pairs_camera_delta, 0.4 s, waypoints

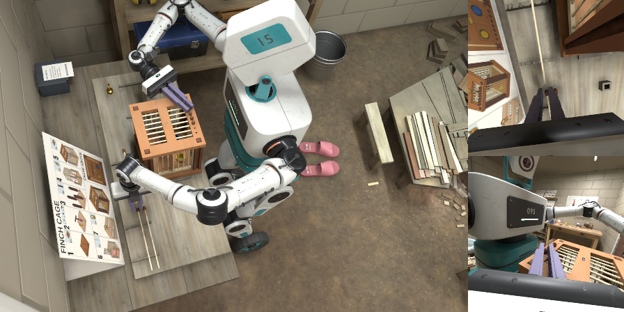R -161 -171 1453, 73 67 -17, -67 62 -42, 11. L -346 178 1480, -10 53 84, 94 -22 25, 15. Base. Camera 2328, 12 -47 -87

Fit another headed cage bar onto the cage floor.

R: position x=+0 y=+0 z=+0 rotation rx=+0.1 ry=-0.1 rz=+0.0 grip=-11 | L: position x=-2 y=+7 z=+12 rotation rx=-0.1 ry=+0.0 rz=+0.0 | base forward=+0 left=+0 turn_left=+0.0
